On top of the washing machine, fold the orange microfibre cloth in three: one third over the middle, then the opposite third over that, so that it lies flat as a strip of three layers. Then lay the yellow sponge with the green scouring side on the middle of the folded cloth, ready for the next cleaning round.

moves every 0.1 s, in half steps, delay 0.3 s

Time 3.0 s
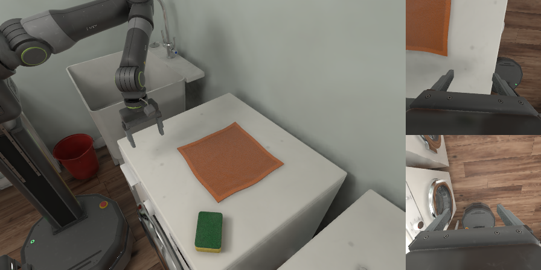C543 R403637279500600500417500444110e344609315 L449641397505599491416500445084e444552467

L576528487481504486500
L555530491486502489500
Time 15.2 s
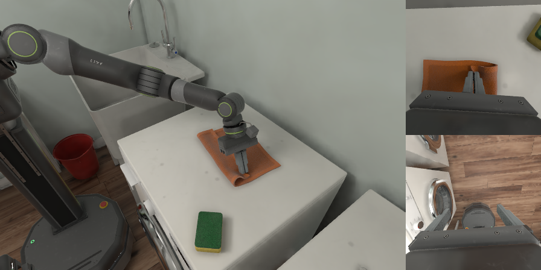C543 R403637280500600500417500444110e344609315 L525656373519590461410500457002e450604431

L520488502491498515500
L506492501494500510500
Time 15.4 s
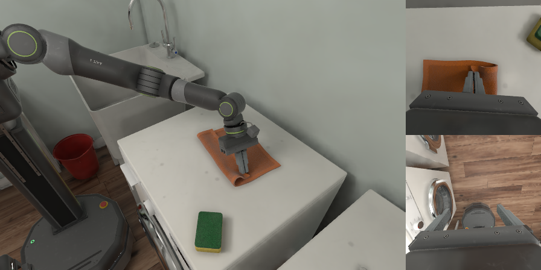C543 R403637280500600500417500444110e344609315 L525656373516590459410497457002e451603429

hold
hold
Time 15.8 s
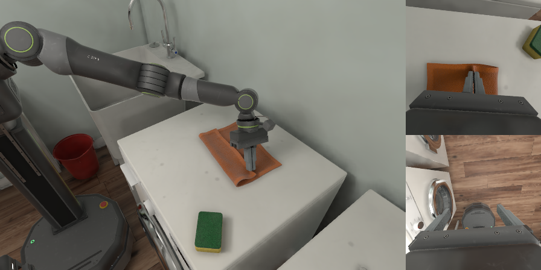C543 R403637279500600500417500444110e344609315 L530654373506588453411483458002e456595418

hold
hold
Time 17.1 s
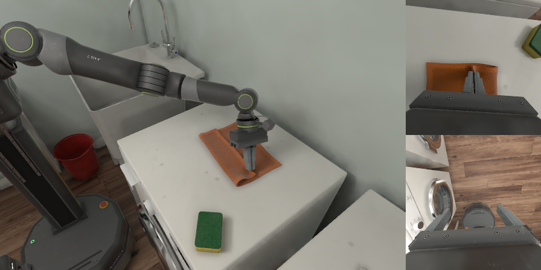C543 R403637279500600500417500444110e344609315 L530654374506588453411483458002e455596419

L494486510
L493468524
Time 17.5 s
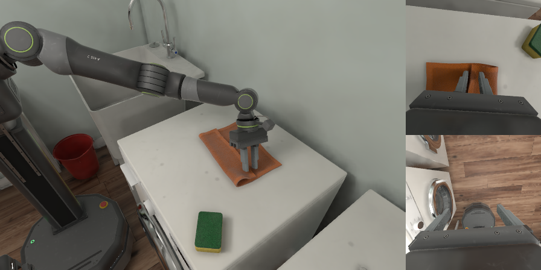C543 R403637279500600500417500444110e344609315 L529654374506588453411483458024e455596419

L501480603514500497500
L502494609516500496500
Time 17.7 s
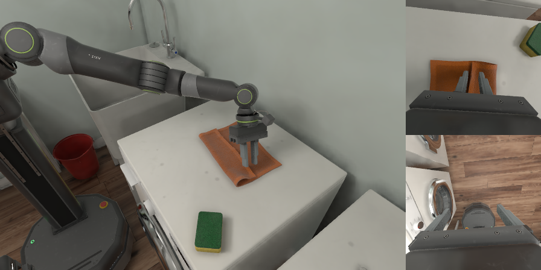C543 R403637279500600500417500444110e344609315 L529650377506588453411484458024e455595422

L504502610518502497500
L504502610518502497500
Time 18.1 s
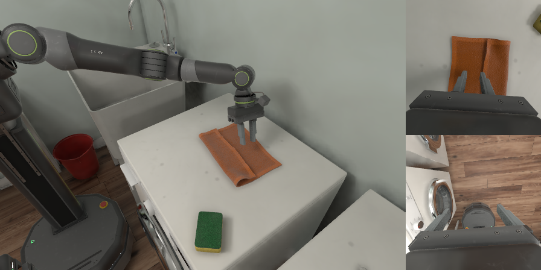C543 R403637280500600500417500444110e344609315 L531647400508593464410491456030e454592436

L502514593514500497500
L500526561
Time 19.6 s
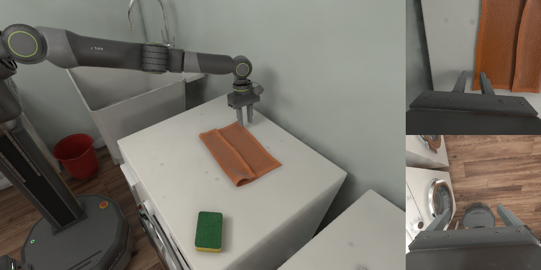C543 R403637279500600500417500444110e344609315 L533654430511597477410500456030e454588440

L491518499
L491512499501500498491
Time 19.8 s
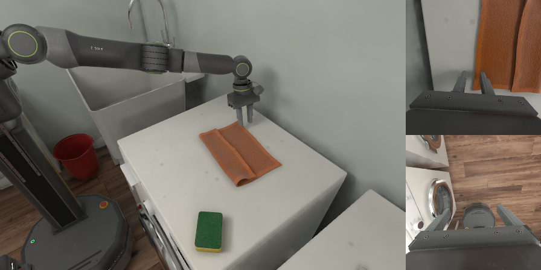C543 R403637280500600500417500444110e344609315 L533654430511597477410500456030e454588440

L489504498
L485500498500498500483
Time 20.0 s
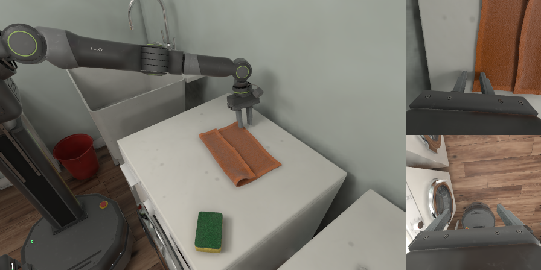C543 R403637280500600500417500444110e344609315 L533657430511597477410500456030e454589439

L484502495
L484502495500500500474
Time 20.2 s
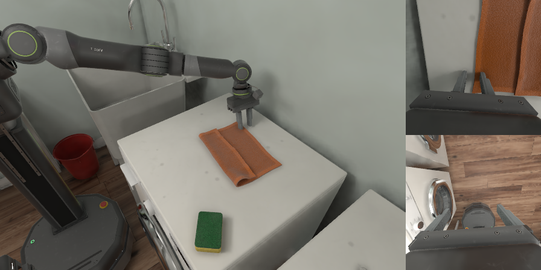C543 R403637279500600500417500444110e344609315 L533658430511597478410500456030e454589438

L484502495
L483502497
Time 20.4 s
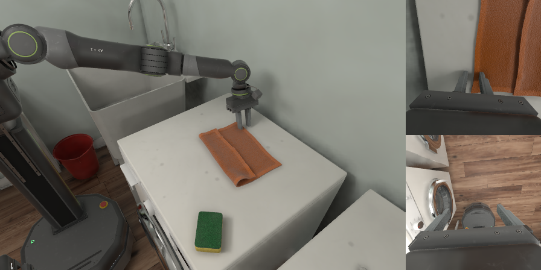C543 R403637279500600500417500444110e344609315 L532658429511597478410500456019e453590440

hold
L491502499
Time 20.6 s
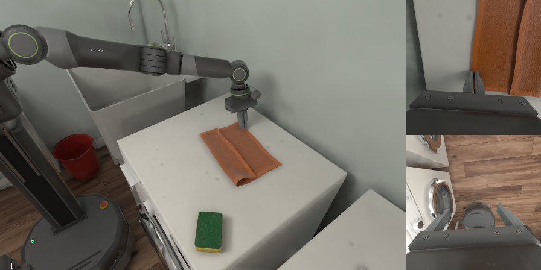C543 R403637279500600500417500444110e344609315 L531658429511597478410500456002e452591443

hold
hold
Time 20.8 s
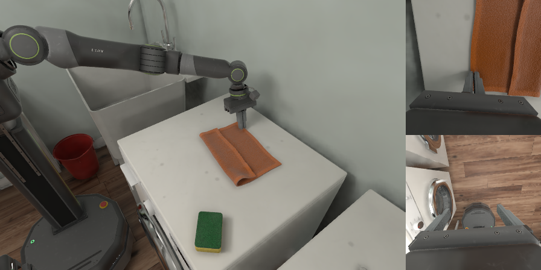C543 R403637280500600500417500444110e344609315 L530658429511597478410500456002e451591445

L491478499505500491500
L486454496509500482500
L476442493510500476500
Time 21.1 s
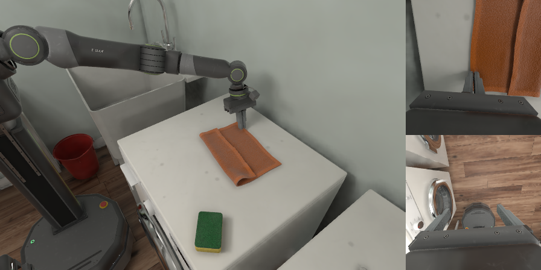C543 R403637280500600500417500444110e344609315 L530658429511597478410500456002e451591446

L469444486512500472500
L460454478514500469500
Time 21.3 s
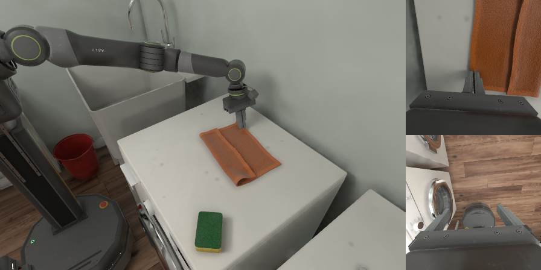C543 R403637279500600500417500444110e344609315 L530655428516597481411506456002e450590450

L450468470514500469500
L439482465514502473500
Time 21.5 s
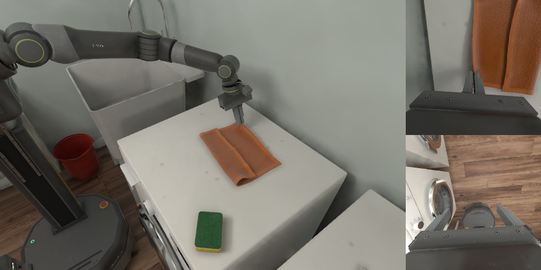C543 R403637280500600500417500444110e344609315 L527649427525596485412517456002e446585460

L432492466511502478500
L426496467505500484500
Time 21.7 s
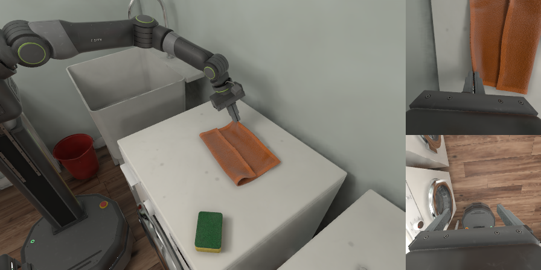C543 R402637280500600500417500444110e344609315 L522645424537592491415530457002e443575467

L423498469505498489500
L423504472504498493500
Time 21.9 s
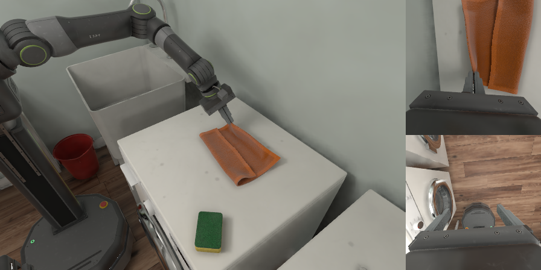C543 R403637279500600500417500444110e344609315 L516643420546589495418540460002e442568470

L424512475504500493500
L442524491502500492500
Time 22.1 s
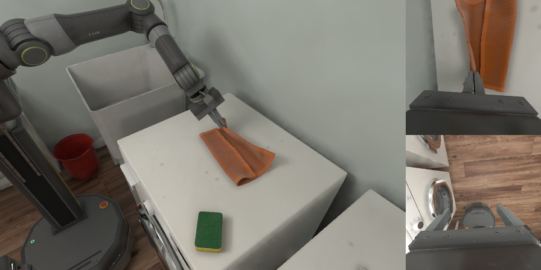C543 R403637279500600500417500444110e344609315 L508644416550586497420545461002e441563471

L468538511502500492500
L485534517
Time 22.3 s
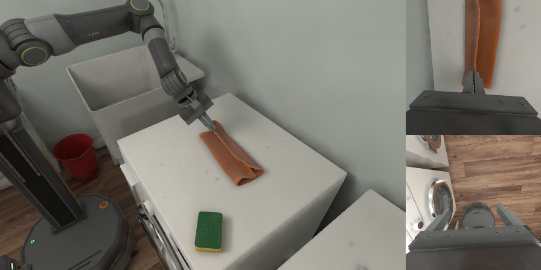C543 R403637279500600500417500444110e344609315 L499645413553585499421548461002e441564472

L494514510501500498500
hold
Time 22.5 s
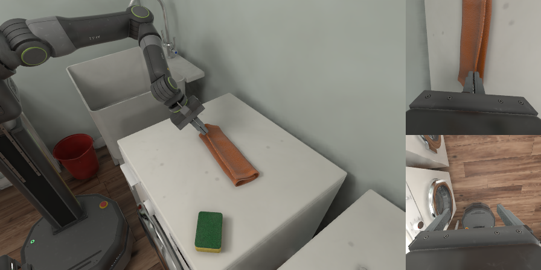C543 R403637279500600500417500444110e344609315 L494648412555583499423551462002e439570474

hold
hold
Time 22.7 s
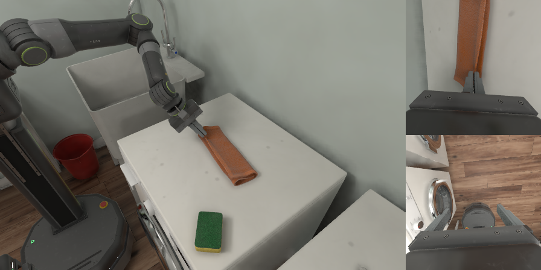C543 R403637280500600500417500444110e344609315 L493652414556583500423552462002e436577476

hold
L501498503
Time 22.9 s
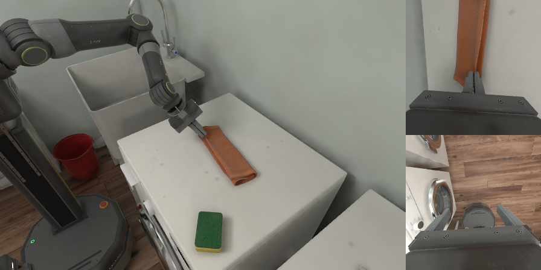C543 R403637280500600500417500444110e344609315 L493652414556583500423552462002e435577476

L502498504
hold
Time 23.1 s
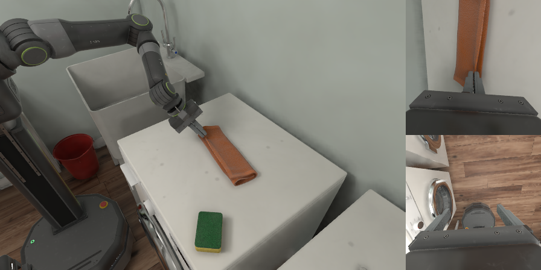C543 R403637279500600500417500444110e344609315 L493652414556583500423552462002e436577476

hold
L496482502496500507500
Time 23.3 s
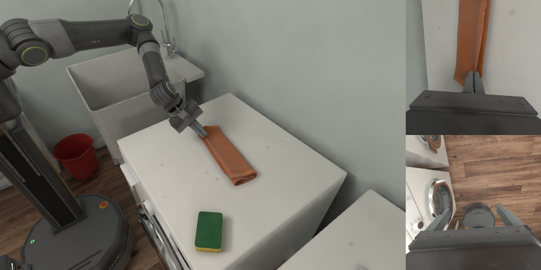C543 R403637279500600500417500444110e344609315 L494652414556583500423552463002e436577476

L495470501492500516500
L493480496493500515500
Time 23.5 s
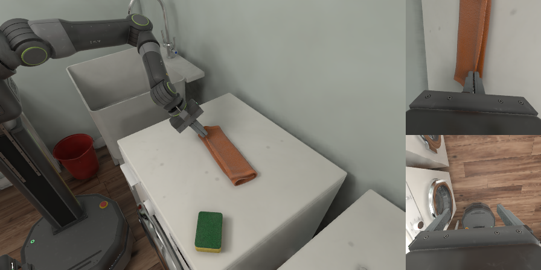C543 R403637280500600500417500444110e344609315 L494652415556583500423552462002e436577476

L495496490496500507500
L502510489500500500500
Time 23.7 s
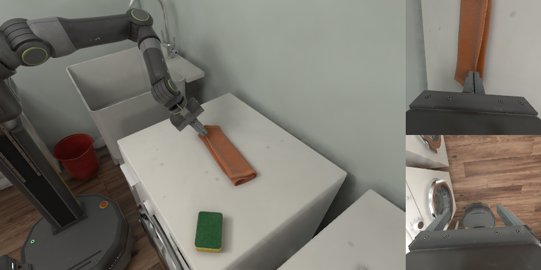C543 R403637280500600500417500444110e344609315 L494650415553585498421548461002e437573476

L508518491504500493500
L505514496
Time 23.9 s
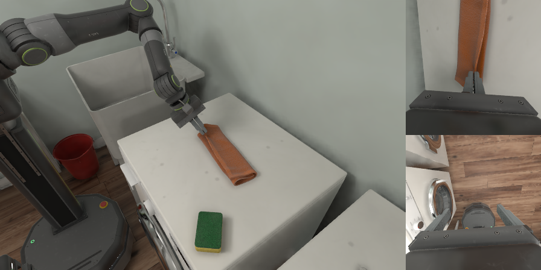C543 R403637279500600500417500444110e344609315 L493649414549587496419543460002e439564474

hold
L497496501
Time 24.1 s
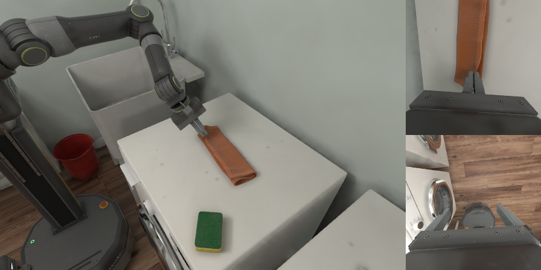C543 R403637279500600500417500444110e344609315 L494650412549587497419544461002e439569474

hold
L497498501498500499522
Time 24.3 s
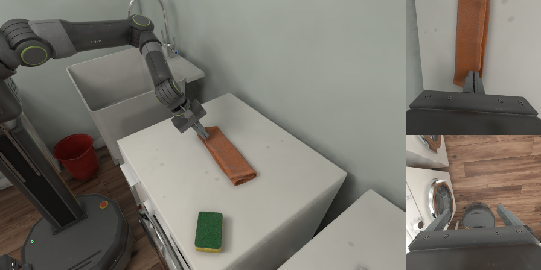C543 R403637280500600500417500444110e344609315 L495652412551586498420546461002e437577475

hold
hold
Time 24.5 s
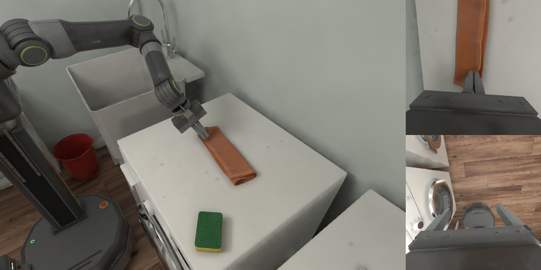C543 R403637279500600500417500444110e344609315 L495652412551586498420546461002e437578475

hold
hold
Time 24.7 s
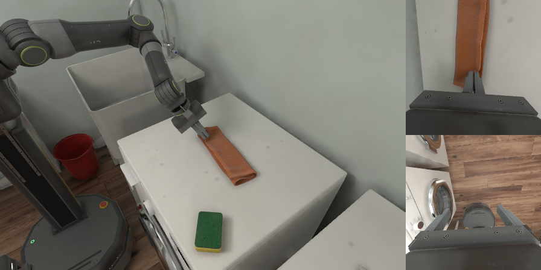C543 R403637279500600500417500444110e344609315 L495652412551586497420546461002e437578475

hold
L495492501
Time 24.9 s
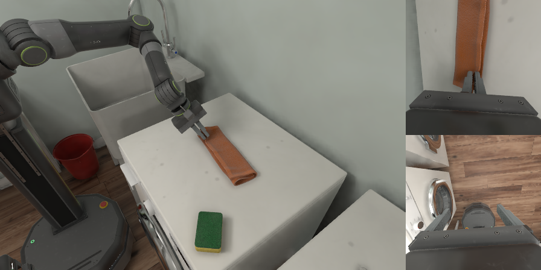C543 R403637279500600500417500444110e344609315 L495652412551586497420546461012e437578475

L486468496
L476450490
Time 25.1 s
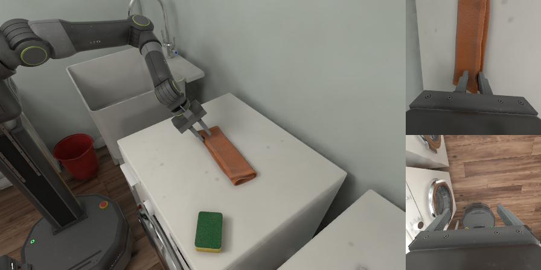C543 R403637279500600500417500444110e344609315 L495652412551586497420546461024e437578475

L479464492
L491486499
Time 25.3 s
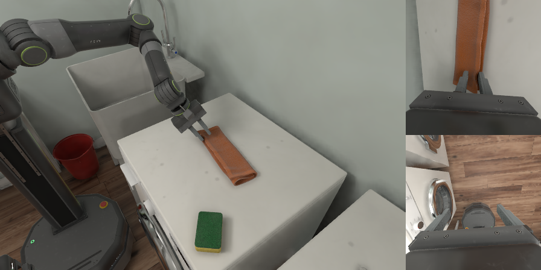C543 R403637280500600500417500444110e344609315 L494651412551586497420546461024e437577475

hold
hold
